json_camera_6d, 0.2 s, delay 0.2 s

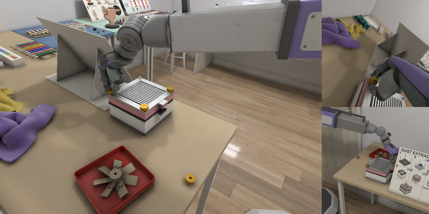R -161 -58 648, -4 82 57, -71 -43 56, 17, tips 15 32 121, 24 63 123, 7 65 123, -8 28 68, -17 30 59. Base. Camera 1216, 5 -81 -58
{"arm": {"position": [-0.161, -0.058, 0.648], "rotation": [-0.706, 0.380, -0.597, -0.707, -0.429, 0.562], "gripper": 0.017, "thumb": [0.015, 0.032, 0.121], "index": [0.024, 0.063, 0.123], "middle": [0.007, 0.065, 0.123], "ring": [-0.008, 0.028, 0.068], "little": [-0.017, 0.030, 0.059]}, "base": [0.000, 0.000, 0.000]}

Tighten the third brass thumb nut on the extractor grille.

{"arm": {"position": [-0.162, -0.058, 0.648], "rotation": [-0.998, -0.066, 0.022, 0.057, -0.580, 0.813], "gripper": 0.002, "thumb": [0.018, 0.049, 0.115], "index": [0.022, 0.054, 0.120], "middle": [0.005, 0.054, 0.118], "ring": [-0.008, 0.029, 0.065], "little": [-0.016, 0.031, 0.058]}, "base": [0.000, 0.000, 0.000]}
